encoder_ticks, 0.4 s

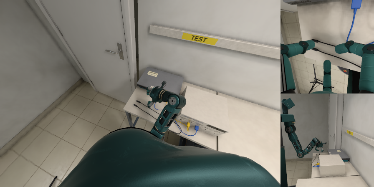R joints 54 15 127 61 -100 146, 411 -197 900, 38 17 -91, -88 -25 -41, 46, tips 0 -39 146, 24 14 136, -24 14 137. Torso joints 583. Base. Head -17 55. Camera 99 -21 1467, 55 -17 -82, -30 -96 0
2666,2220,3489,2745,906,3715,46,0,-39,146,24,14,136,-24,14,137,583,0,0,2048,1852,2674

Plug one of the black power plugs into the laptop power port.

2676,2205,3464,2822,901,3648,27,0,-26,137,16,10,137,-16,10,136,583,0,0,2048,1854,2673
